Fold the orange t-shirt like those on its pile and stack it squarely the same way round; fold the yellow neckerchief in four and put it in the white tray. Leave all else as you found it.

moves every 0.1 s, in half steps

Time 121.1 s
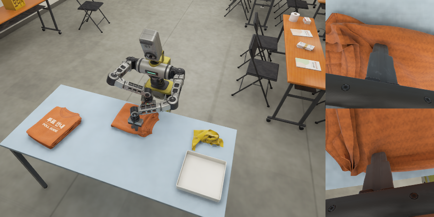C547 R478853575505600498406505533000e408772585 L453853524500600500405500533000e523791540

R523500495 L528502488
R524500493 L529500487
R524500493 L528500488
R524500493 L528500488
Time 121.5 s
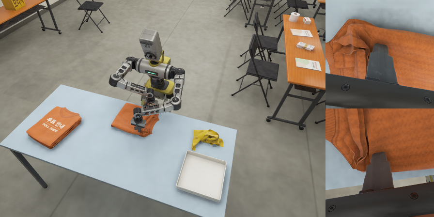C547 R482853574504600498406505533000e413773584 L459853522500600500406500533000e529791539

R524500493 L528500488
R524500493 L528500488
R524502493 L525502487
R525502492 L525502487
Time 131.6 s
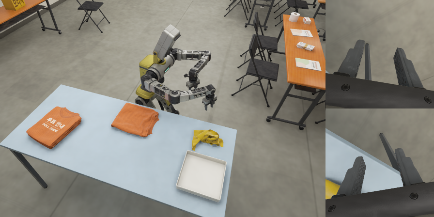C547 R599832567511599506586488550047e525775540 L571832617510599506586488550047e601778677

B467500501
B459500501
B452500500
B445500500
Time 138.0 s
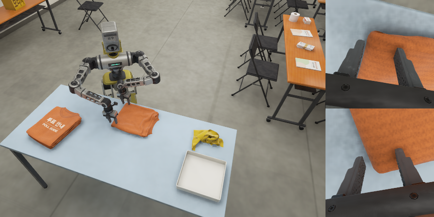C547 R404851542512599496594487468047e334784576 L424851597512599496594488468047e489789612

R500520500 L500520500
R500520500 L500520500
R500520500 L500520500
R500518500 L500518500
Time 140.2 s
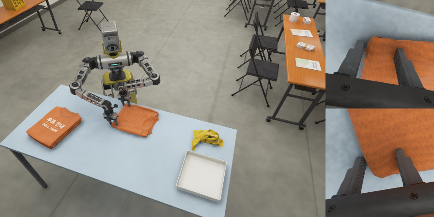C547 R404857542512599495594487468047e334788576 L424858597511599495594488467047e488793613

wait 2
L500504500
hold
R500506500501500502495 L500504500502500499495
L502504499
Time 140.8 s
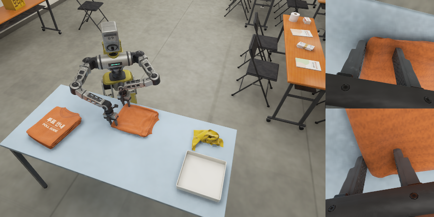C547 R404857542512599495594487468042e335788576 L424858597512599496594487467042e488793612

R500506500
L502504499
R500506500501500502494 L503504498501500502495
R502504499
L503504501
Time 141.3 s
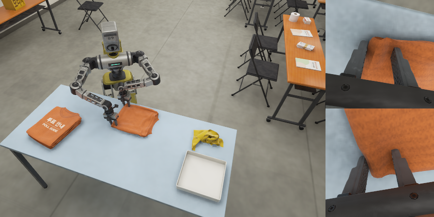C547 R405857542512599495594487468036e335788576 L425858597512599496594487467037e488792613

R502506499
R503506501503500501497 L503504498500500500496
L503504498
R502506499 L503504498
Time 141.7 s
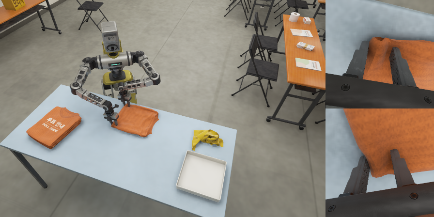C547 R405857542512599496594487468034e336788576 L425858597512599495594487467033e489792613

hold
R502506499500500500495 L503504498501500502496
R502506499 L504504500
R502506499 L504504500
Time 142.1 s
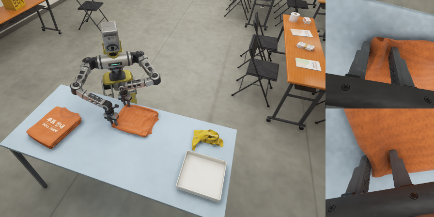C547 R406857542512599496594487468029e336788576 L426857597512599495594488467030e490792613

hold
R502506499501502502495 L503504498502500499495
R502506499
R502506499501500502500 L502504499
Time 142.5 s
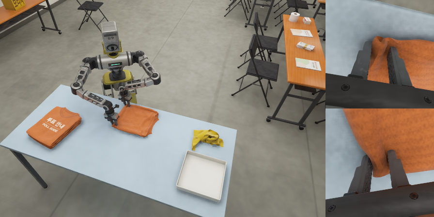C547 R406857542512599496594487467025e337788576 L426857596512599496594487467025e490792613

L503504498
R502506499500500500496 L503504498501500502495
R502506499 L503504498
R502506499 L504504500
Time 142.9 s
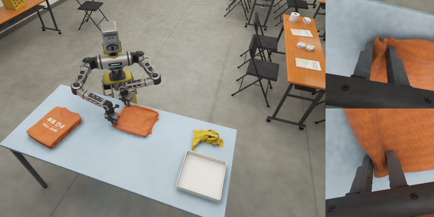C547 R407857541512599495594487468022e337788576 L427857596511599496594488467021e490792614

R502506499501500502500
R502506499501500502495 L503504498500500500496
R502506499 L503504498
R502508499
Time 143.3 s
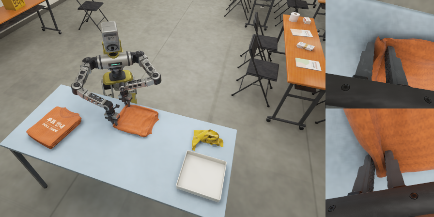C547 R407857541512599496594487468017e338788576 L427857596511599496594488467018e491792614

L504504500
R502506499500500500495 L504504500500498500495
R502506499 L503504498
hold
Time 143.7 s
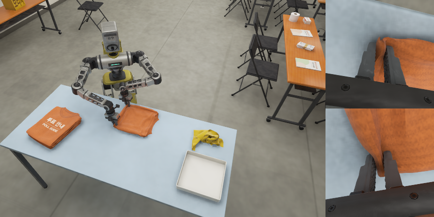C547 R408857541512599495594487468014e338788576 L428857596512599495594488468014e491792614

R502508499 L503504498e503496501
R503508498501500502493 L504504500502500499493e503496501
R503506498501500502493 L506506499502500499493e503496501
R503506498 L506506499
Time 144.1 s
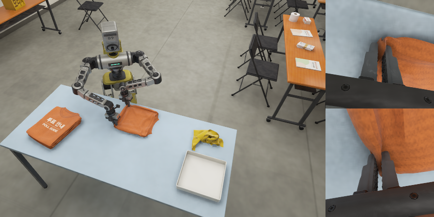C547 R408857541512599496594488468008e339788576 L428857596512599495594487468008e491791614

hold
hold
hold
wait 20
R501496497 L503496501501500502500
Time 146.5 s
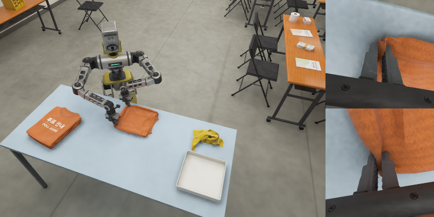C547 R408857541511599496594488468008e339788576 L428857596512599496594488468008e491791614

R502484499501500502500 L504484500
R503476498 L504478500501500502500
R505474497501500502500 L504474500501500502500
R503474498 L503474498
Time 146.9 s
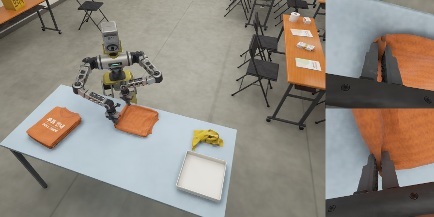C547 R409852541510599497594489468007e340786576 L429852595510599496594489468007e493789615

R503472498499500503500 L503474498501500502500
R503472498499500503500 L504474500502500503500
R503472498502500503500 L504470500
R503460498501500502500 L503460498
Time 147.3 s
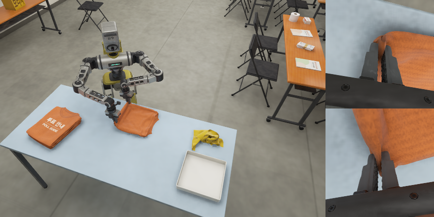C547 R410846540508600497594492467007e342783576 L430846595508600497594491468007e495786616

R505448497 L503450498
R505442497 L506442499
R508442498 L506442499
R506444499 L506442499
